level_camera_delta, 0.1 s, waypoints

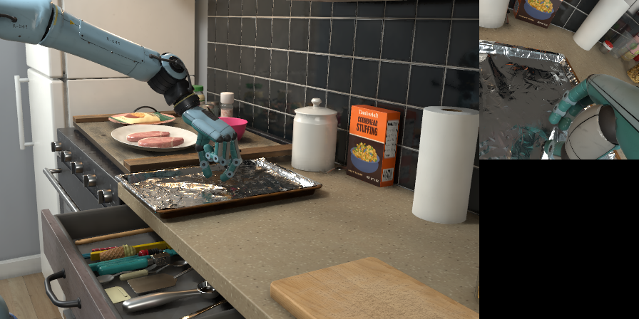R -45 350 1226, 0 100 0, 96 0 -27, 23, tips 18 35 148, 29 76 149, 7 76 149, -12 48 79, -25 47 71. Camera 395, 1 25 97, 100 -3 0

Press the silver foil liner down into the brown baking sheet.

R500522500500500500499t500501500i500500500m500499498r500500500l500500500
